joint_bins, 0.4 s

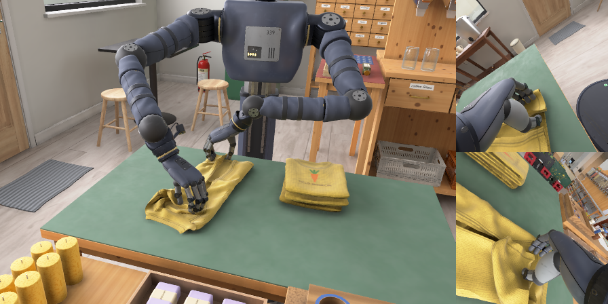R joints 75 34 -100 65 117 -40 -57, 627 -160 25, 5 -2 -100, 35 94 0, 41, tips 15 19 124, 21 75 125, 4 75 125, -13 75 122, -28 77 109. L joints 57 16 -91 105 66 -52 -8, 321 -111 26, -9 1 -100, 8 100 0, 36, tips 15 -21 124, 21 -72 125, 4 -72 125, -12 -73 122, -27 -75 109. Torso joints 697. Base. Camera 1471 15 583, -90 -8 -43, -11 99 3

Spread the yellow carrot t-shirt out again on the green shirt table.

128 125 128 126 127 128 129 0 131 159 117 127 111 124 129 119 125 128 122 128 128 122 128 128 128 128 128 128 128 128 68 128 121 127 128 131 127 128 131 128 128 134 128 128 133 128 128 128 128 128
